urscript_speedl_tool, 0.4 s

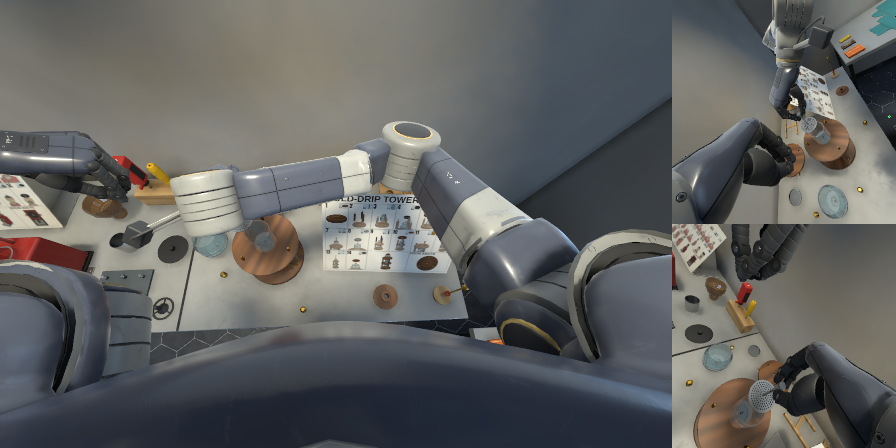R -224 446 236, -3 100 5, -52 -6 85, 6, tips 15 35 124, 24 56 126, 7 56 125, -10 43 56, -22 42 51. L -381 364 220, 4 100 2, -92 5 -38, 0, tips 15 -42 124, 24 -50 125, 6 -50 125, -10 -41 61, -22 -40 55. Base. Head -3 66. Camera 828, 0 91 41, 100 0 0

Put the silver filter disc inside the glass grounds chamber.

speedl(in_tool([-0.036, -0.018, 0.098, 0.00, -0.01, -0.06]), a=5) # right
rq_move(255) # right
set_thumb([0.000, 0.000, 0.000]) # right
set_index([0.000, 0.000, 0.000]) # right
set_middle([0.000, 0.000, 0.000]) # right
set_ring([0.000, 0.000, 0.000]) # right
set_little([0.000, 0.000, 0.000]) # right
speedl(in_tool([0.000, 0.001, 0.000, 0.00, 0.00, 0.00]), a=5) # left
rq_move(255) # left
set_thumb([0.000, 0.000, 0.000]) # left
set_index([0.000, 0.000, 0.000]) # left
set_middle([0.000, 0.000, 0.000]) # left
set_ring([0.000, 0.000, 0.000]) # left
set_little([0.000, 0.000, 0.000]) # left
set_base([0.000, 0.000, 0.000])
set_head([0.00, 0.00])
